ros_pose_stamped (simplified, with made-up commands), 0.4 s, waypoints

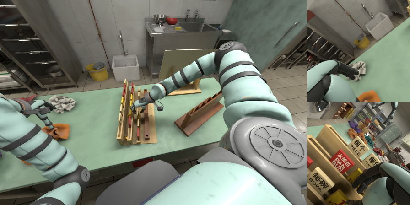R 447 -142 97, 6 14 -99, 39 91 15, 22, tips 12 22 104, 20 56 105, 5 57 105. L 485 200 238, 0 0 -100, -100 0 0, 81, tips 13 10 103, 18 -89 104, 3 -90 105. Base. Head -29 46. Camera 109 -39 605, 55 -33 -77, -48 -88 4
right_pose: {position: {x: 0.4469, y: -0.1417, z: 0.0973}, orientation: {x: 0.202, y: 0.976, z: 0.075, w: 0.016}}
right_gripper: {position: 0.0218}
right_thumb: {thumb_x: 0.0123, thumb_y: 0.0221, thumb_z: 0.1042}
right_index: {index_x: 0.0200, index_y: 0.0563, index_z: 0.1049}
right_middle: {middle_x: 0.0048, middle_y: 0.0567, middle_z: 0.1051}
left_pose: {position: {x: 0.4846, y: 0.2000, z: 0.2379}, orientation: {x: 0.707, y: -0.707, z: -0.002, w: 0.000}}
left_gripper: {position: 0.0806}
left_thumb: {thumb_x: 0.0127, thumb_y: 0.0103, thumb_z: 0.1033}
left_index: {index_x: 0.0178, index_y: -0.0890, index_z: 0.1043}
left_middle: {middle_x: 0.0034, middle_y: -0.0895, middle_z: 0.1052}
base: {forward: 0.0000, left: 0.0000, turn_left: 0.000}
head: {pan: -0.499, tilt: 0.800}

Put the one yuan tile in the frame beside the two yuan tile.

right_pose: {position: {x: 0.4469, y: -0.1422, z: 0.0911}, orientation: {x: 0.204, y: 0.976, z: 0.075, w: 0.019}}
right_gripper: {position: 0.0215}
right_thumb: {thumb_x: 0.0123, thumb_y: 0.0230, thumb_z: 0.1042}
right_index: {index_x: 0.0200, index_y: 0.0558, index_z: 0.1049}
right_middle: {middle_x: 0.0053, middle_y: 0.0557, middle_z: 0.1050}
left_pose: {position: {x: 0.4839, y: 0.1994, z: 0.2383}, orientation: {x: 0.707, y: -0.707, z: -0.002, w: 0.000}}
base: {forward: 0.0001, left: 0.0002, turn_left: 0.000}
